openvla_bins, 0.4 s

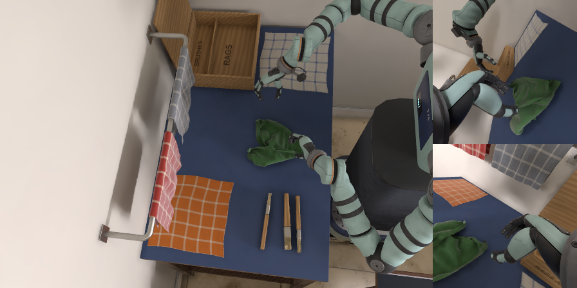R 180 -163 1380, 7 70 71, -100 0 10, 40, tips 13 13 104, 18 65 105, 4 66 105. L 265 15 1346, -34 17 93, 28 96 -7, 35, tips 13 -15 105, 18 -63 105, 3 -63 105. Base. Camera 1364, -9 -38 -92

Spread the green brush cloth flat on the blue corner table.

128 128 128 128 128 128 126 128 128 128 128 128 128 128 128 128 108 138 111 122 139 73 114 128 128 128 128 128 128 128 128 128 128 128 128
